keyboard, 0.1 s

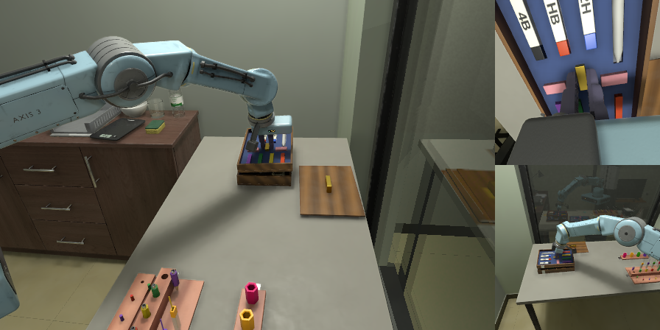R 25 417 835, 8 95 31, 99 -5 -12, 11. Camera 486, -3 50 87, 100 6 0

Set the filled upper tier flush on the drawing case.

> a1 f3 x5
